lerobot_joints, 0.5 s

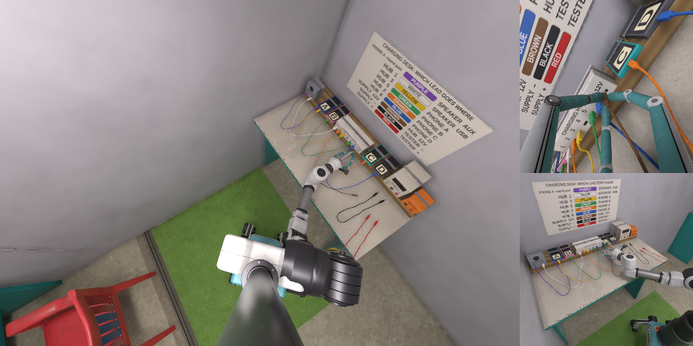R joints 9 -13 12 75 -91 -33 -96, 674 -371 70, 72 -65 -25, -18 17 -97, 6, tips 0 -10 199, 8 5 199, -9 4 200. Torso joints 487. Base. Camera 30 10 1141, 35 9 -93, 24 -97 0
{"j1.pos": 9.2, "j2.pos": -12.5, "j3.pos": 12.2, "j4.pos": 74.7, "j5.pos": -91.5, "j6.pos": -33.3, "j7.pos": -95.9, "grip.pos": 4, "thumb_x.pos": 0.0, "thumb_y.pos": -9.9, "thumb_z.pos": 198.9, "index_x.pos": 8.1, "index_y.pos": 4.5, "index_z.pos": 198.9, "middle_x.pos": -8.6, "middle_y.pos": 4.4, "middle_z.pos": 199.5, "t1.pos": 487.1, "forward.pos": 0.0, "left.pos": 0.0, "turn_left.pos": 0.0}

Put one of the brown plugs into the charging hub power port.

{"j1.pos": 10.3, "j2.pos": -11.8, "j3.pos": 11.3, "j4.pos": 71.1, "j5.pos": -94.8, "j6.pos": -36.6, "j7.pos": -90.4, "grip.pos": 0, "thumb_x.pos": 0.0, "thumb_y.pos": -1.6, "thumb_z.pos": 196.3, "index_x.pos": -3.9, "index_y.pos": -1.8, "index_z.pos": 193.9, "middle_x.pos": 3.8, "middle_y.pos": -1.8, "middle_z.pos": 195.1, "t1.pos": 487.2, "forward.pos": 0.0, "left.pos": 0.2, "turn_left.pos": 0.0}
